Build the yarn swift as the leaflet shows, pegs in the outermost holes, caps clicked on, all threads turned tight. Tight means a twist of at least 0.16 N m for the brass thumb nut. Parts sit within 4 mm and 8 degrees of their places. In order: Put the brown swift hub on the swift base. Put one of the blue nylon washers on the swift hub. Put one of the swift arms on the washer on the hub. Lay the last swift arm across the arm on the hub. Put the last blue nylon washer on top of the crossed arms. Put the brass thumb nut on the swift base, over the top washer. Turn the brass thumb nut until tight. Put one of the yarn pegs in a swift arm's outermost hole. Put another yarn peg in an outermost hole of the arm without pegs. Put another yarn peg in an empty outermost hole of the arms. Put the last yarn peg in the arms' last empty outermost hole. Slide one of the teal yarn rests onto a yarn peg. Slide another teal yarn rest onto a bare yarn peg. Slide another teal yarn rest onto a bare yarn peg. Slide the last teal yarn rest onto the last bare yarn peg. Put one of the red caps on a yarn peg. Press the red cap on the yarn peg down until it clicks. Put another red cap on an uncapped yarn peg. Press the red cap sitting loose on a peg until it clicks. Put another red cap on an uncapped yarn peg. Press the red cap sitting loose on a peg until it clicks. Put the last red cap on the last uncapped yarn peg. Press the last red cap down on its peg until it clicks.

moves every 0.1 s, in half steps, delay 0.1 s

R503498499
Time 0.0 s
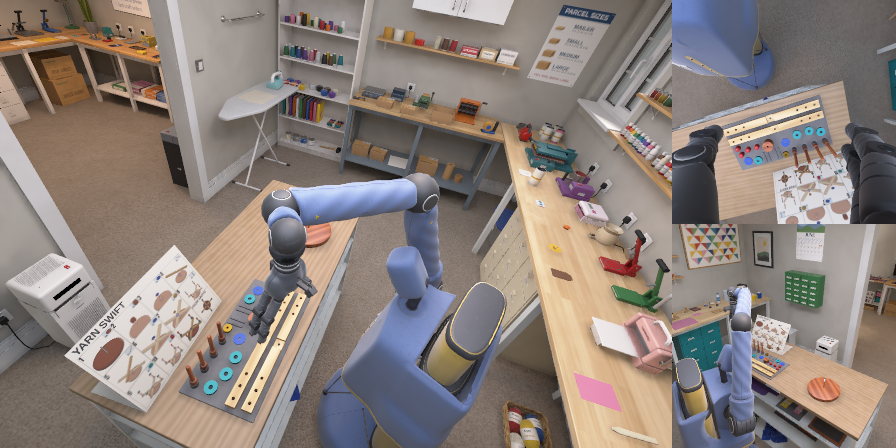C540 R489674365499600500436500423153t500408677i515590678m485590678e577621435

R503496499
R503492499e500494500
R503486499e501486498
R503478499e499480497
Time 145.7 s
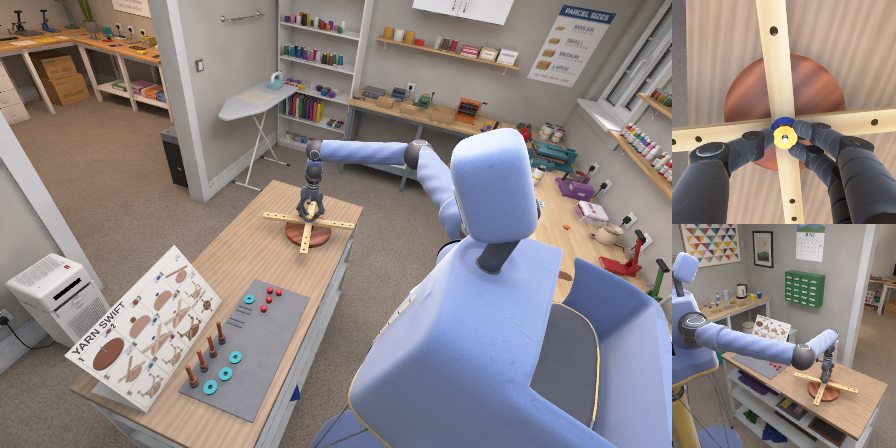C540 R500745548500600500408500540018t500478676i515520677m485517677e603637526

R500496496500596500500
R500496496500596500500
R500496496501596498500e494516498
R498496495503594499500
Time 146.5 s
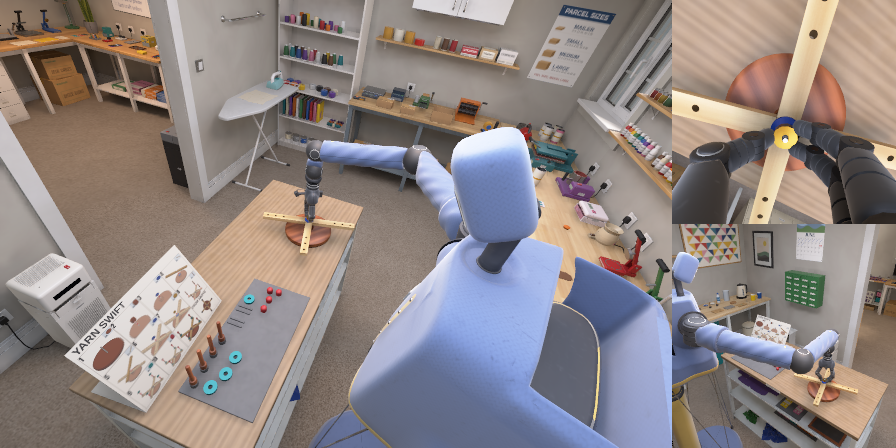C540 R500745548500600500487500599018t500478676i515520677m485517677e603641526

Rt500511496i500491497m500493498
Rt500502500i500498500m500499500
Rt500499500i500501500m500501500
Rt500498500i500502500m500502500
Rt500497499i500503499m500503499
Ri500503500
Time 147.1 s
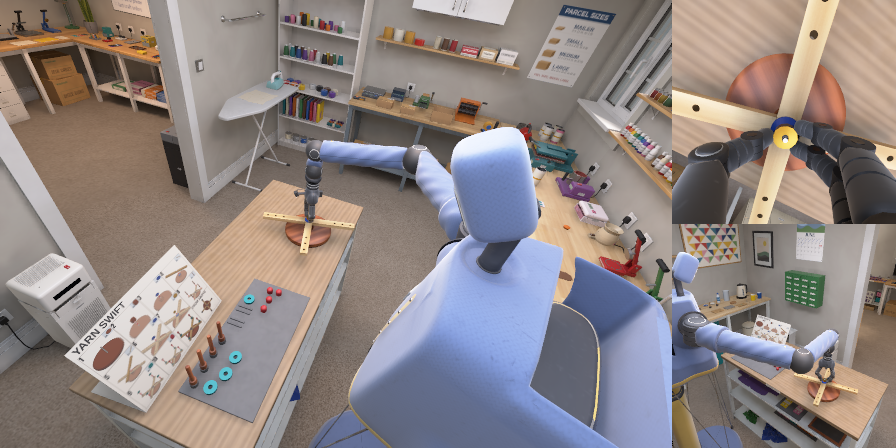C540 R500745547500600500486500599023t500475676i515523678m485519677e603641526

Rt500498500m500502500
Rt500499500i500501500
Rt500500501
Rm500503500
R501496498500486500500t500499500i500501500m500504500
R501496498500448500500t500499500m500504501e500490500
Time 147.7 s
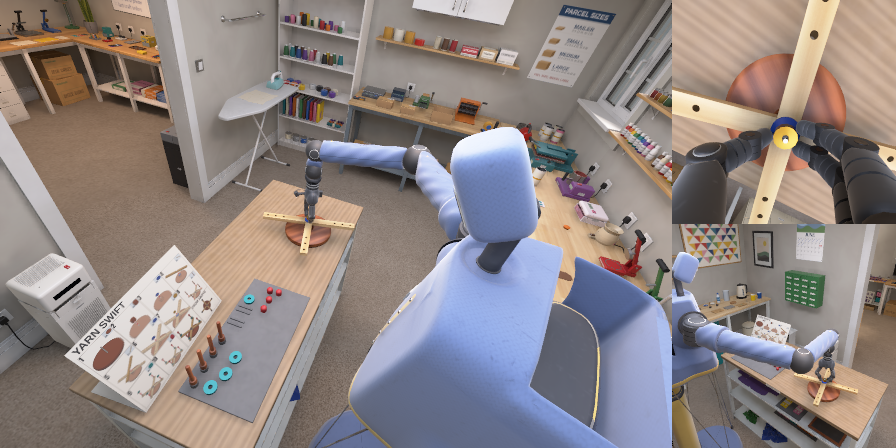C540 R500745547500600500485500599028t500473676i515525677m485523677e603641526

R501496498500416500500i500501501
R500496500500404500500
R498496499499404502500m500501500
R501496498499406502500e490486502
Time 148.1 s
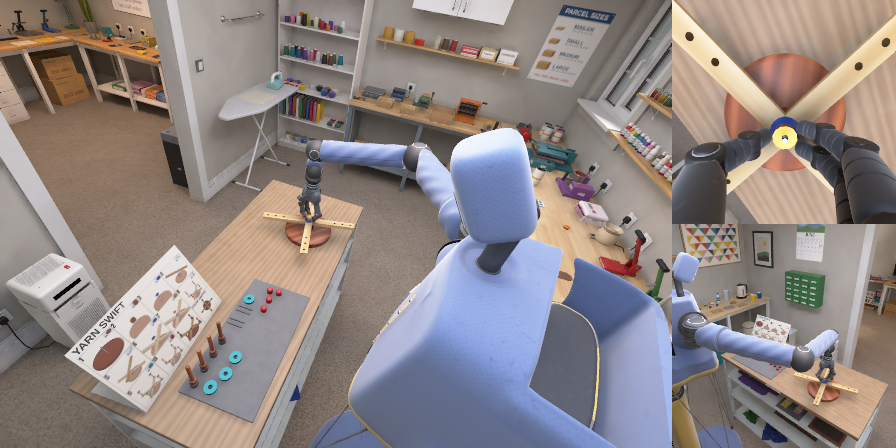C540 R500745548500600500424500565031t500473676i515526678m485526678e603639526

R501496498500404500500
R498496499500404500500
R499496497500404500500
R499496497500404500500e491486501
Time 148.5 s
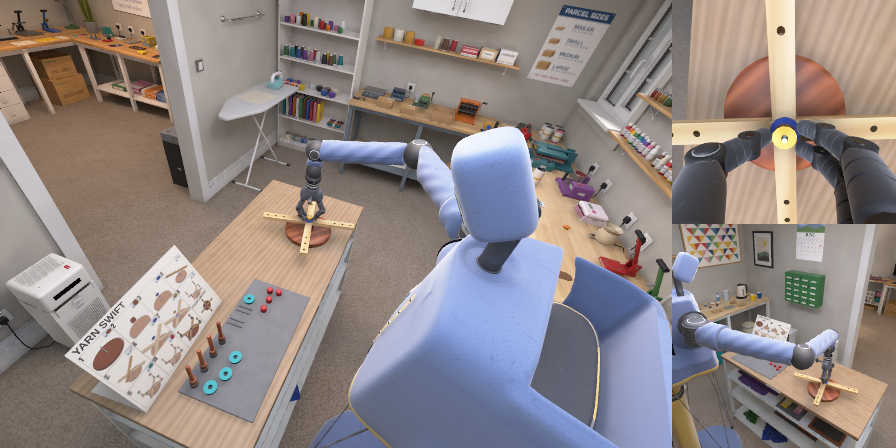C540 R499745548500600500400500497031t500473676i515526678m485526678e602635526

R499498497500406500500
R498496499500404500500
R499496497500404500500e487486501
R499496497500406500500
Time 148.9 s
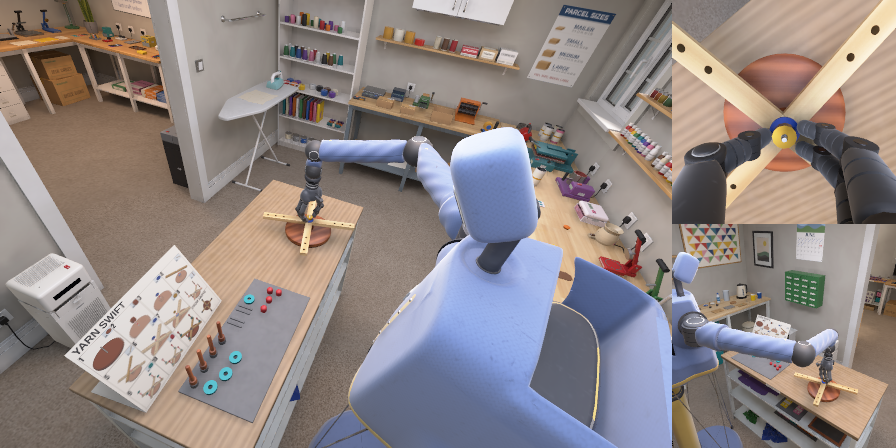C540 R499745548500600500421500438032t500473676i515526678m485526678e601633526

R497494497500406500500
R500496496500404500500
R500496496500402500500e488486502
R500496496500404500500
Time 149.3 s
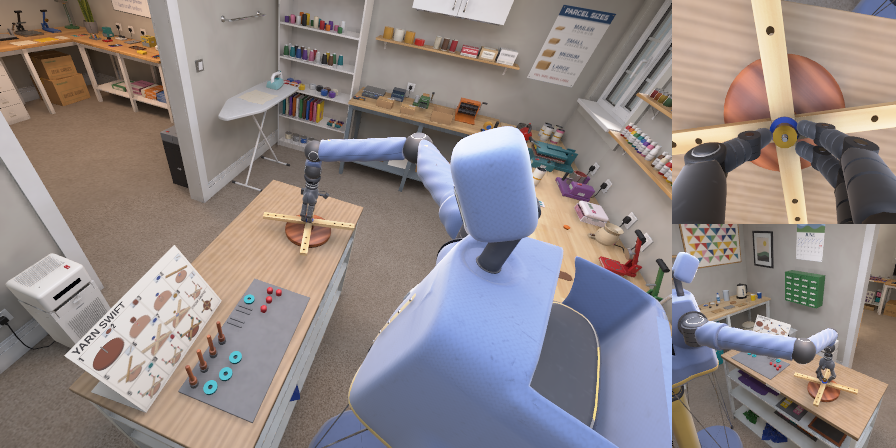C540 R499745548500600500491500400032t500473676i515526678m485526678e600628526

R498496495500404500500e488482502
R500496496500406500500
R500496494500404500500
R500496494500404500500
